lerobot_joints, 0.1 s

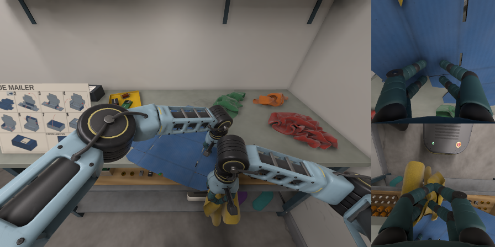R joints 57 40 -67 130 -110 107 169, 334 -106 849, 1 -1 -100, -6 100 -1, 0, tips 19 -3 131, 19 6 133, -19 -5 128, -19 -19 134. L joints 99 -13 -115 57 -77 60 123, 527 -133 842, 22 -14 -97, 58 82 1, 23, tips 19 19 131, 19 -20 131, -19 -20 132, -19 20 131. Torso joints 620. Base. Camera 135 0 1330, 76 0 -65, 0 -100 0
{"right_j1.pos": 56.8, "right_j2.pos": 40.2, "right_j3.pos": -66.6, "right_j4.pos": 130.3, "right_j5.pos": -109.5, "right_j6.pos": 106.5, "right_j7.pos": 168.6, "right_grip.pos": 0, "right_thumb_x.pos": 18.9, "right_thumb_y.pos": -3.3, "right_thumb_z.pos": 130.9, "right_index_x.pos": 18.6, "right_index_y.pos": 5.7, "right_index_z.pos": 132.9, "right_middle_x.pos": -18.6, "right_middle_y.pos": -4.6, "right_middle_z.pos": 127.7, "right_ring_x.pos": -18.6, "right_ring_y.pos": -18.7, "right_ring_z.pos": 133.7, "left_j1.pos": 98.6, "left_j2.pos": -12.7, "left_j3.pos": -115.1, "left_j4.pos": 57.3, "left_j5.pos": -76.6, "left_j6.pos": 60.1, "left_j7.pos": 123.0, "left_grip.pos": 21, "left_thumb_x.pos": 18.6, "left_thumb_y.pos": 19.4, "left_thumb_z.pos": 130.6, "left_index_x.pos": 18.6, "left_index_y.pos": -20.0, "left_index_z.pos": 130.6, "left_middle_x.pos": -18.6, "left_middle_y.pos": -20.0, "left_middle_z.pos": 131.6, "left_ring_x.pos": -18.6, "left_ring_y.pos": 20.4, "left_ring_z.pos": 130.8, "t1.pos": 620.5, "forward.pos": 0.0, "left.pos": 0.0, "turn_left.pos": 0.0}

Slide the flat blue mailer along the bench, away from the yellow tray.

{"right_j1.pos": 56.3, "right_j2.pos": 40.3, "right_j3.pos": -66.8, "right_j4.pos": 131.8, "right_j5.pos": -109.3, "right_j6.pos": 106.4, "right_j7.pos": 169.5, "right_grip.pos": 0, "right_thumb_x.pos": 18.8, "right_thumb_y.pos": 21.2, "right_thumb_z.pos": 114.3, "right_index_x.pos": 18.6, "right_index_y.pos": -33.0, "right_index_z.pos": 102.9, "right_middle_x.pos": -18.6, "right_middle_y.pos": -31.6, "right_middle_z.pos": 105.7, "right_ring_x.pos": -18.6, "right_ring_y.pos": 26.2, "right_ring_z.pos": 104.7, "left_j1.pos": 96.9, "left_j2.pos": -12.7, "left_j3.pos": -116.1, "left_j4.pos": 56.9, "left_j5.pos": -77.7, "left_j6.pos": 57.5, "left_j7.pos": 123.4, "left_grip.pos": 26, "left_thumb_x.pos": 19.0, "left_thumb_y.pos": 25.1, "left_thumb_z.pos": 133.3, "left_index_x.pos": 18.6, "left_index_y.pos": -19.9, "left_index_z.pos": 130.9, "left_middle_x.pos": -18.6, "left_middle_y.pos": -20.7, "left_middle_z.pos": 130.7, "left_ring_x.pos": -18.6, "left_ring_y.pos": 20.6, "left_ring_z.pos": 130.5, "t1.pos": 619.1, "forward.pos": 0.1, "left.pos": -0.1, "turn_left.pos": 0.0}
